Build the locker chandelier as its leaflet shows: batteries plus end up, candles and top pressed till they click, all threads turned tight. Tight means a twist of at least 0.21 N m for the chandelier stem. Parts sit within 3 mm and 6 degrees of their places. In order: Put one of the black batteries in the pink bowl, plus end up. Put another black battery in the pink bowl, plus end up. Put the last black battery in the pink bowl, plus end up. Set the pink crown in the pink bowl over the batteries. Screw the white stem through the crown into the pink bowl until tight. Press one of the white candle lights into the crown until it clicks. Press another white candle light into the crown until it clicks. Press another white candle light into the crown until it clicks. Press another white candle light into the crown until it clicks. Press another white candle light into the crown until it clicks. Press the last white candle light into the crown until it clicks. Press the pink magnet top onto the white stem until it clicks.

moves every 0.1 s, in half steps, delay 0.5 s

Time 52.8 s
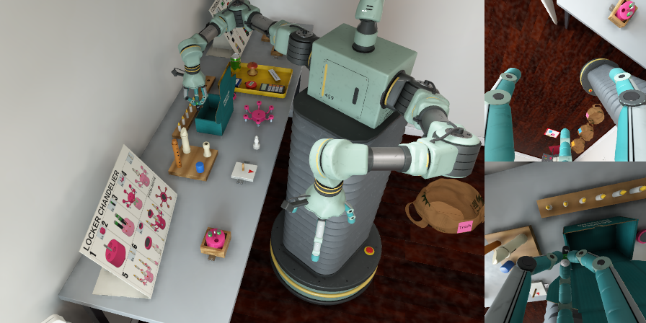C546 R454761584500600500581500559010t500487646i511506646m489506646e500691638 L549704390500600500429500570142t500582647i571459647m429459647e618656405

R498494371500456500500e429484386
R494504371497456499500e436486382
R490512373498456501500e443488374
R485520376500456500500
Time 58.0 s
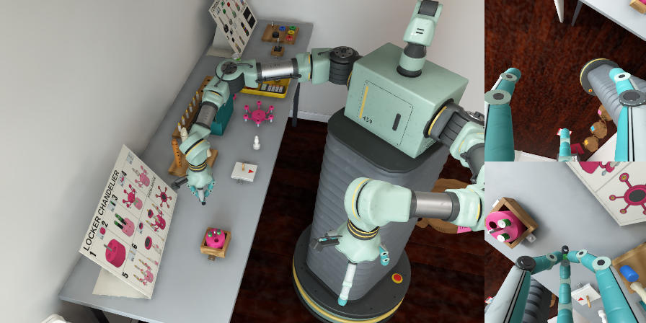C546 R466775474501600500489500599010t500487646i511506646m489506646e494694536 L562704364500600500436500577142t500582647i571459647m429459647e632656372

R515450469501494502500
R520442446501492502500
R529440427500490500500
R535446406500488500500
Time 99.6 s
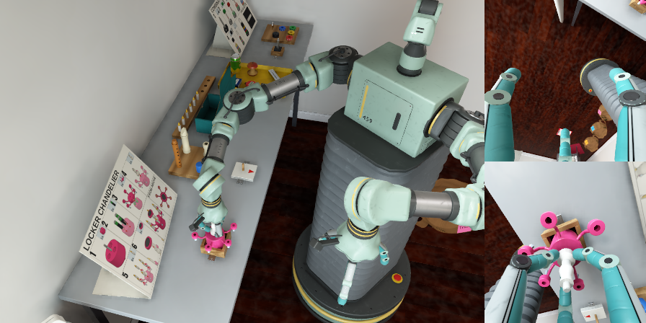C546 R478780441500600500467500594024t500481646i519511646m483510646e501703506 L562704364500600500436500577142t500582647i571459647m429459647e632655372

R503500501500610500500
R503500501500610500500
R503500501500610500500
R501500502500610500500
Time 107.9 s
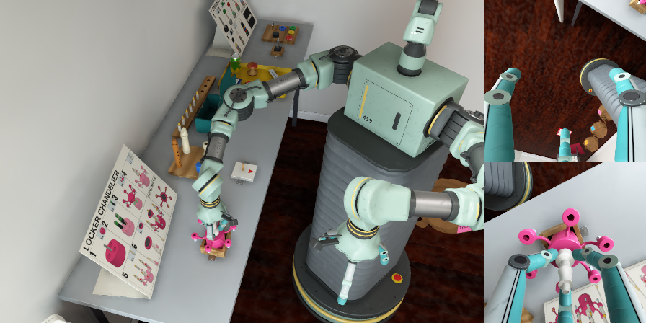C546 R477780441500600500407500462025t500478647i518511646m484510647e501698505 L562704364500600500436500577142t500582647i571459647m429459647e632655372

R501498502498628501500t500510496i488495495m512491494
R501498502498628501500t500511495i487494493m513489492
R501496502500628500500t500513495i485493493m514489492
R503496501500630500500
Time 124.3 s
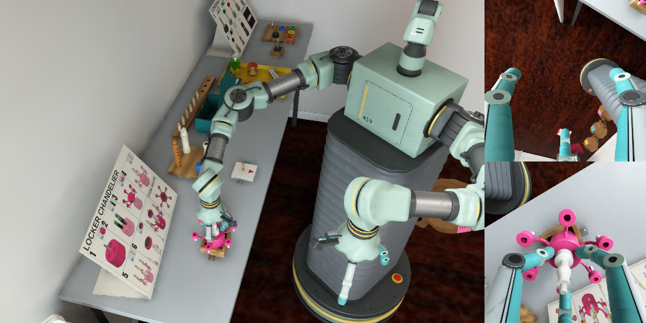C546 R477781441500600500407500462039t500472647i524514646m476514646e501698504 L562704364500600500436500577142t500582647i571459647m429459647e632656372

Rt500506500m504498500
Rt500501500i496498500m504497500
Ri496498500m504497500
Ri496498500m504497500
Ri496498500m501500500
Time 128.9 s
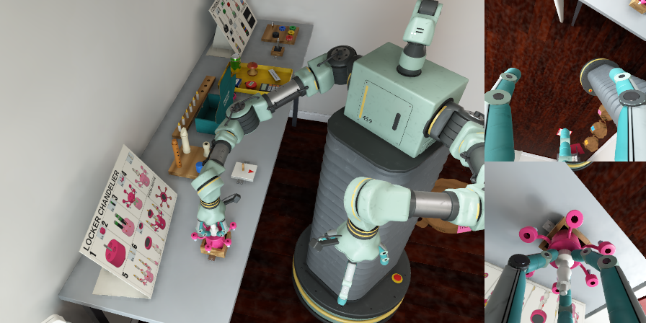C546 R477781441500600500496500400024t500479646i516510646m483509646e504715507 L562704364500600500436500577142t500582647i571459647m429459647e632655372

R501498502t500497500i503502500m497502500
Rt500495500i505503500m494503500
Rt500497500i506503500
Rt500498500i504502500
Ri502501500
hold
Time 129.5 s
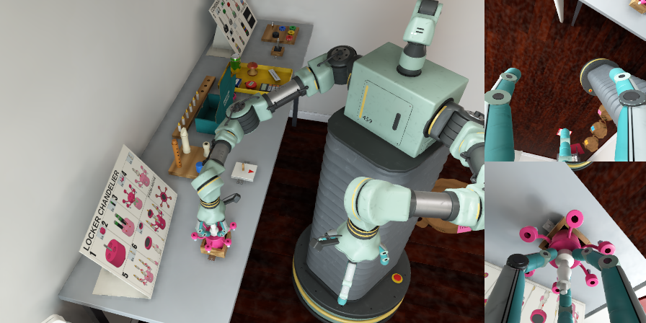C546 R477781441500600500496500400029t500476647i519511646m481511647e504715507 L562704364500600500436500577142t500582647i571459647m429459647e632655372

hold
hold
R502496504500476500500
R502496504500434500500
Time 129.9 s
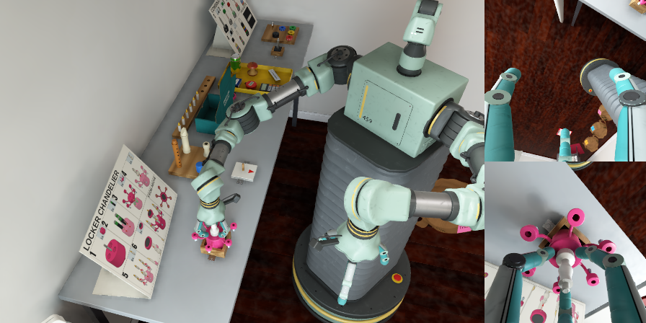C546 R477781441500600500496500400039t500473647i524514646m476514647e504715507 L562704364500600500436500577142t500582647i571459647m429459647e632655372

R502496504500394500500
R502498504500374500500
R501496502498370501500
R501496502498368501500
R502496504500368500500
R502496504500368500500
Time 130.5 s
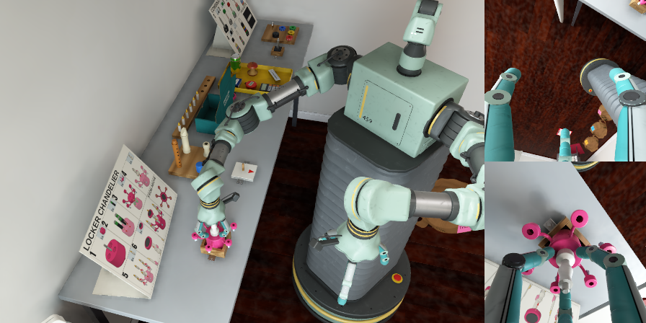C546 R477781441500600500510500401040t500472647i524514646m476514647e503714507 L562704364500600500436500577142t500582647i571459647m429459647e632655372

R502498504500368500500
R501496502500368500500
R501498502500368500500
R503496501500368500500
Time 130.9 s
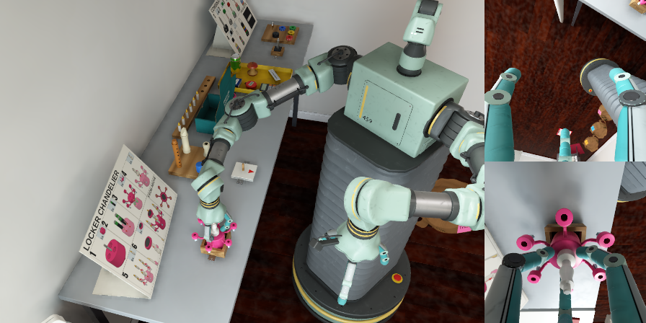C546 R477781441500600500583500444040t500472647i524514646m476514647e502710507 L562704364500600500436500577142t500582647i571459647m429459647e632655372

R504496503498368501500
R504496503500368500500
R502496504500368500500
R501498502500368500500
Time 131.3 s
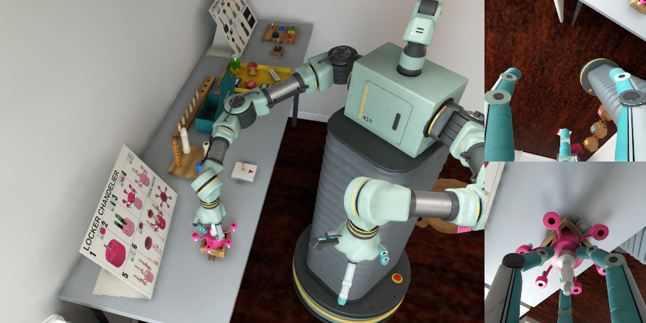C546 R477781441500600500599500510040t500472647i524514646m476514647e502707507 L562704364500600500436500577142t500582647i571459647m429459647e632655372

R502498504500368500500
R502496504500370500500
R502496504500368500500
R502498504500368500500
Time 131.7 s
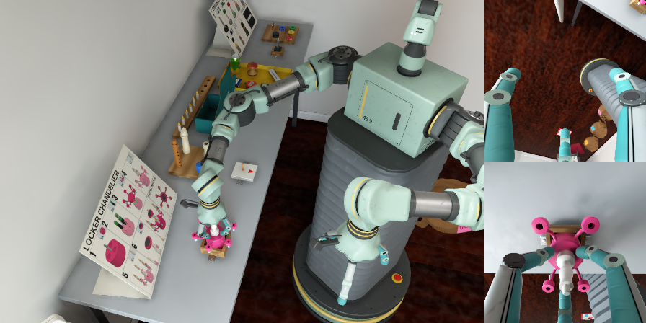C546 R477781441500600500562500578040t500472647i524514646m476514647e501704506 L562704364500600500436500577142t500582647i571459647m429459647e632655372

R501498502499368498500
R502496504500368500500e503500494
R501496502500368500500
R502498504500368500500
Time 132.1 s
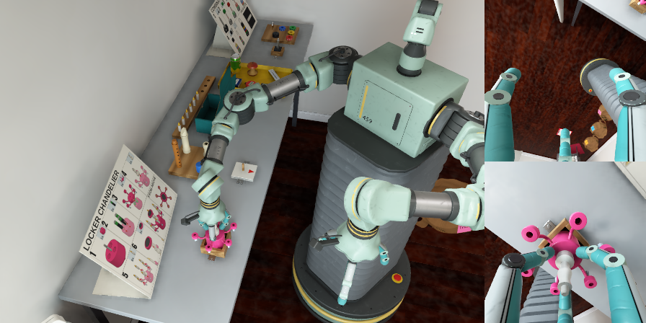C546 R477781441500600501488499599040t500472647i524514646m476514647e501702505 L562704364500600500436500577142t500582647i571459647m429459647e632655372

R502498504500368500500
R504496503500368500500
R504496503500392500500
R501496502500434500500
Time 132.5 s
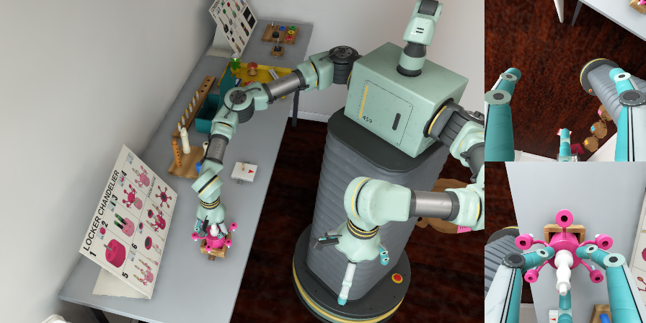C546 R477781441500600500415500552040t500472647i524514646m476514647e501700505 L562704364500600500436500577142t500582647i571459647m429459647e632655372

hold
R502498504
hold
hold
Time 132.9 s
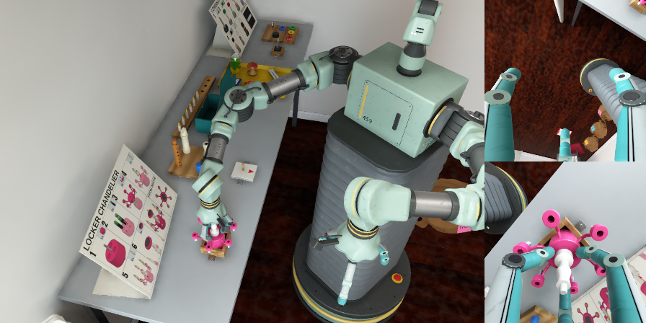C546 R477781441500600500401500486040t500472647i524514646m476514647e501699505 L562704364500600500436500577142t500582647i571459647m429459647e632655372

Rt500505500i496498500m505497500
hold
Rt500505500i496498500
Rt500505500i496498500m505497500
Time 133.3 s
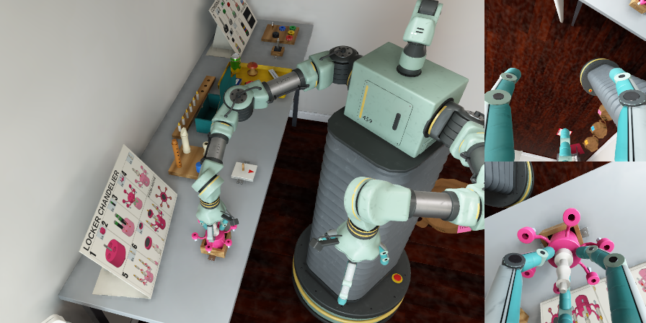C546 R477781441500600500409500458040t500472647i524514646m476514647e501698504 L562704364500600500436500577142t500582647i571459647m429459647e632655372

Rt500500499i496498500m505497500
Rt500499500i496498500m505497500
Ri498499500m501500500
Rt500509498i493496497m508496496
Rt500515494i485491491m516491490
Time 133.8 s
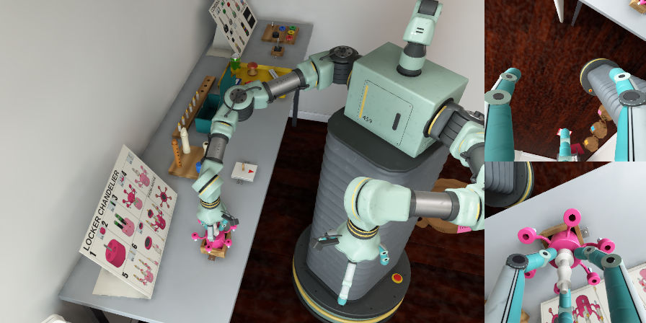C546 R477781441500600500409500458030t500477647i520512646m480511647e501698504 L562704364500600500436500577142t500582647i571459647m429459647e632655372

Rt500519492i479488487m522488486
Rt500515493i482490489m518489489
Rt500512495i486492493m515491492
R501496502500524500500
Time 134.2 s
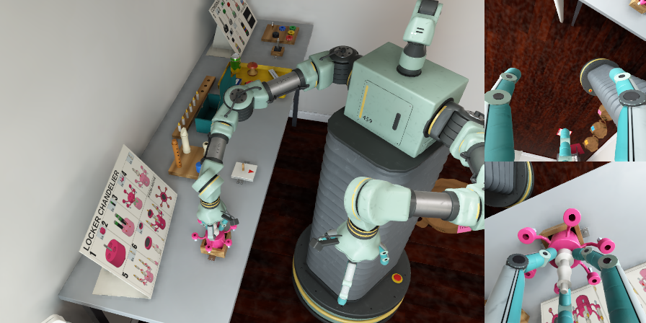C546 R477781441500600500409500458026t500477647i518510647m483509647e501698504 L562704364500600500436500577142t500582647i571459647m429459647e632655372

R501496502500566500500
R501496502500606500500
R502496504498626501500
R501496502498630501500i485493492
R501496502498632501500t500514494i483492491m517490491
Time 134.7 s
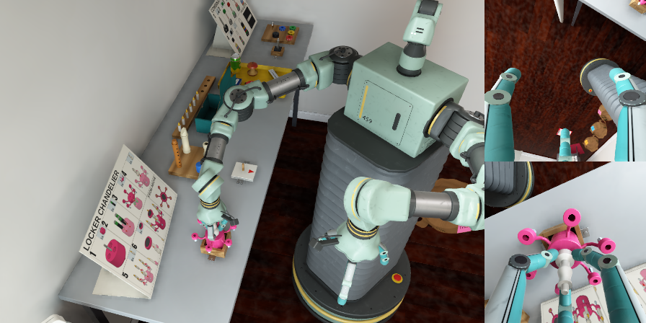C546 R477781441500600500409500458023t500479646i517510646m484509646e501698504 L562704364500600500436500577142t500582647i571459647m429459647e632655372

R503496501500632500500t500515493i481491489m519489489
R503496501500632500500t500517492i479489488m521488487
R501496502500632500500
R501496502500632500500
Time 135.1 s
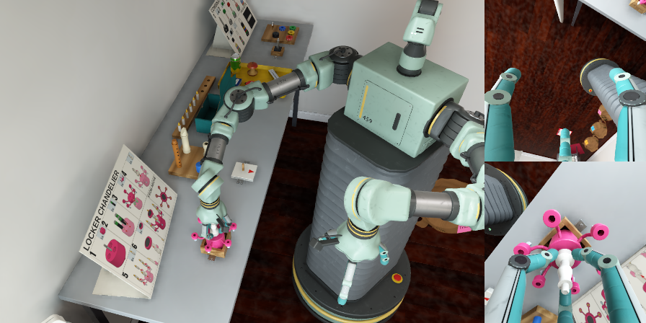C546 R477781441500600500402500517023t500479646i518509646m484509646e501699505 L562704364500600500436500577142t500582647i571459647m429459647e632655372

R501496502500632500500m521487487e506522494
R501496502501632502500
R501496502501632502500
R501496502499632503500
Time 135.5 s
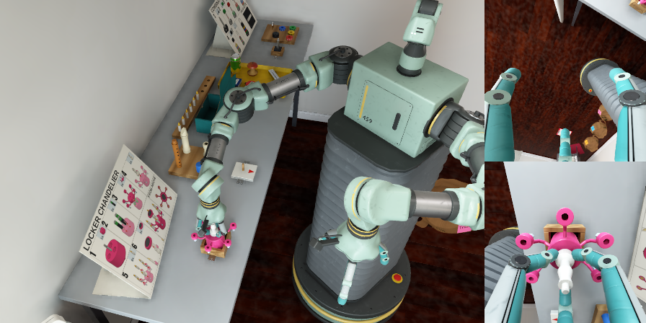C546 R477781441500600500436500576023t500480646i517510646m484510646e501700505 L562704364500600500436500577142t500582647i571459647m429459647e632655372

R501496502498632501500
R500496504498634501500
R499496503500634500500
R499496503500632500500
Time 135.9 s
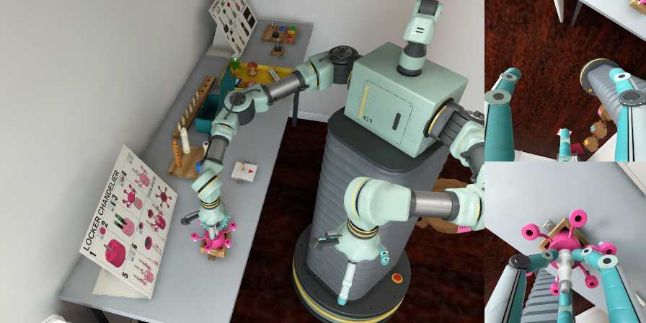C546 R478781441501600501519499598023t500480646i517510646m484510646e501704505 L562704364500600500436500577142t500582647i571459647m429459647e632655372

R502496504500632500500
R500496504500632500500
R500496504500632500500
R502496504500632500500i479490488
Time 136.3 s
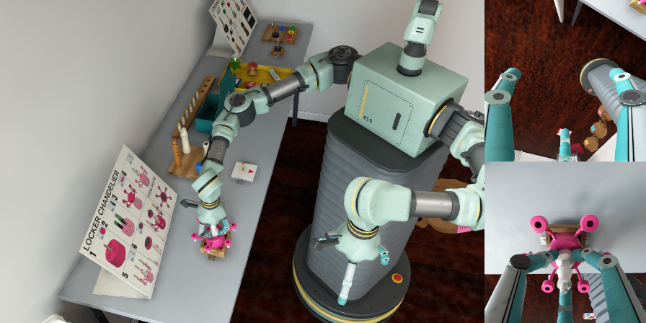C546 R478781441500600500578500563023t500480646i517510646m484510646e501706506 L563704364500600500436500577142t500582647i571459647m429459647e632655372

R502496504501632502500
R502496504501632502500e510528490
R501496502500632500500
R501496502500632500500t500511495i484493492m514491492
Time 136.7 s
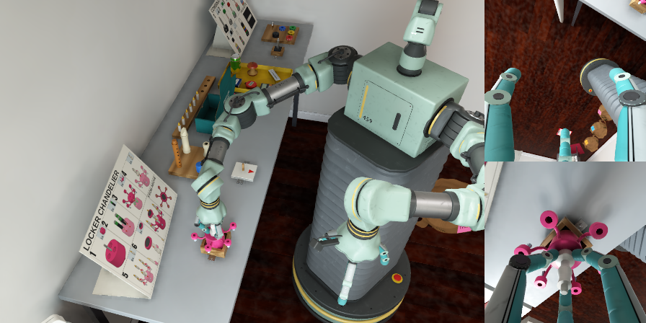C546 R477781441501600500599499488023t500480646i517510646m484510646e502708507 L563704364500600500436500577142t500582647i571459647m429459647e632655372

R502496504500610500500
R502496504500566500500
R502498504500528500500t500513494i480494490m515488491
Rt500515493i477493489m516486490
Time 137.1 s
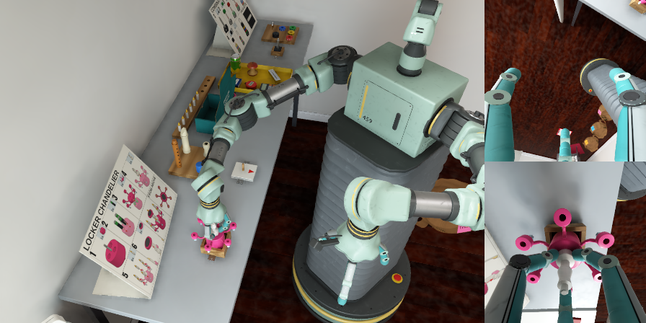C546 R477781441500600500561500421023t500480646i517510646m484510646e503711507 L562704364500600500436500577142t500582647i571459647m429459647e632655372

R504496503500498500500i476493488m517485489
hold
R502496504
Ri476494488
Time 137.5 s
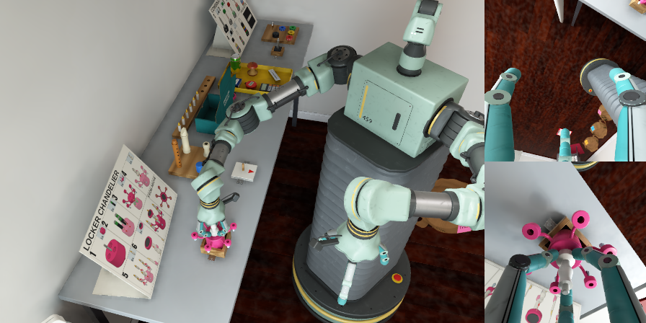C546 R477781441500600500499500400024t500480646i519509646m485511646e504715507 L562704364500600500436500577142t500582647i571459647m429459647e632655372

hold
R502496504500506500500t500516492i475493487m517484488
R501496502500522500500
R501496502500534500500
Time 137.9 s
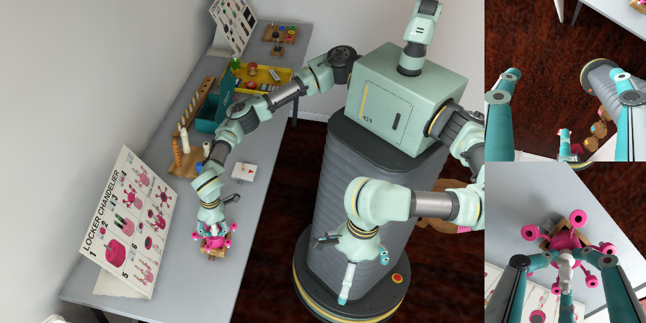C546 R477781441501600500498500400023t500480646i518509646m486511646e504715507 L562704364500600500436500577142t500582647i571459647m429459647e632655372

R501496502500530500500i476494488
hold
Ri474497487m515482488
hold
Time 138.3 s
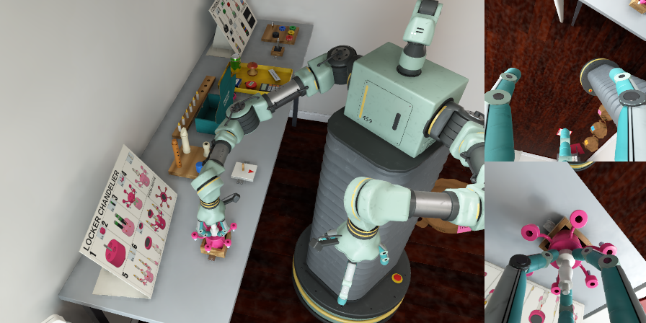C546 R477781441501600500498500400023t500480646i518510646m485511646e504715507 L562704364500600500436500577142t500582647i571459647m429459647e632655372

hold
R502496504498510501500
R502496504498516501500
R502496504500516500500
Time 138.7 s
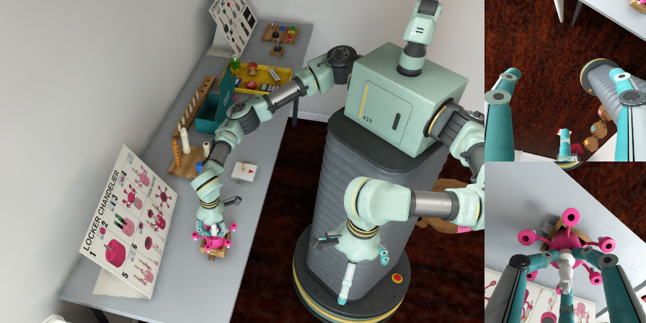C546 R477781441501600500482500402023t500480646i519509646m486511646e504715507 L562704364500600500436500577142t500582647i571459647m429459647e632655372

hold
hold
hold
R501494502t500508496i487496495m509491495
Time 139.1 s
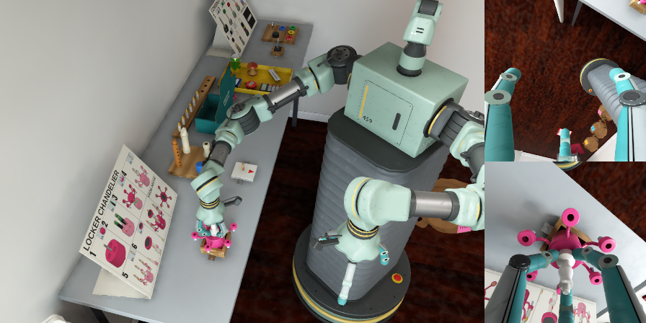C546 R477781441501600500481500402023t500480646i518510646m485511646e504716507 L562704364500600500436500577142t500582647i571459647m429459647e632655372

R501490502t500501500i499500500m501500500
R501480502t500499500i501501500m499501500
R504466503t500498500i501502500m497501500
R504444503499502503500t500496499i502502499m497501499
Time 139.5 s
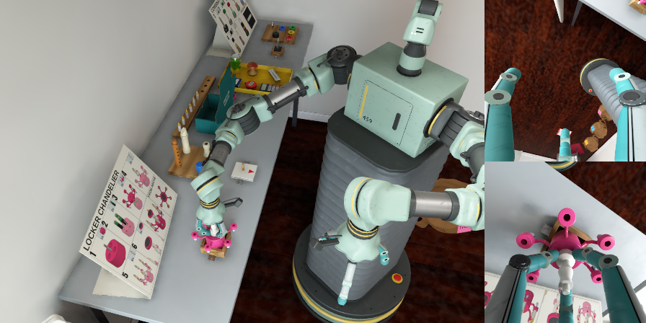C546 R477781441501600500475500403023t500480646i518510646m485511646e504716507 L562704364500600500436500577142t500582647i571459647m429459647e632655372

R503426505499500503500t500495500i504503500m493503500
R501408515501494502500t500495500m494502500
R499396532500484500500m495501500
R499402564500472500500
R497416595500462500500
